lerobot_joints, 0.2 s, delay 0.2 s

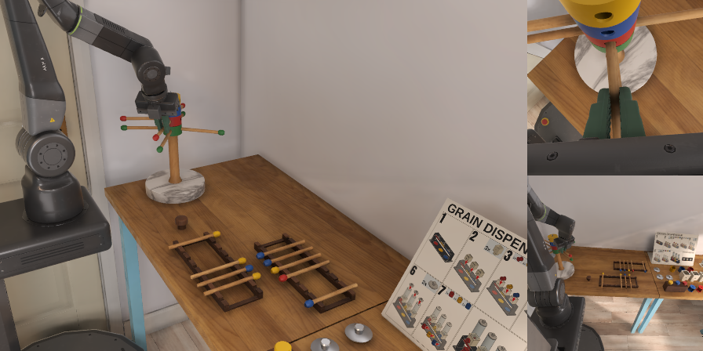R joints -6 6 114 24 45 -60, 393 40 248, 25 32 -91, 78 -63 0, 9. Torso joints 484. Camera -113 -1326 800, 48 76 -44, 85 -52 2
{"j1.pos": -5.9, "j2.pos": 6.2, "j3.pos": 113.6, "j4.pos": 24.1, "j5.pos": 45.5, "j6.pos": -60.1, "grip.pos": 8, "t1.pos": 483.9}

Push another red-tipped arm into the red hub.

{"j1.pos": -6.8, "j2.pos": 6.6, "j3.pos": 113.2, "j4.pos": 24.1, "j5.pos": 45.0, "j6.pos": -59.3, "grip.pos": 0, "t1.pos": 483.9}
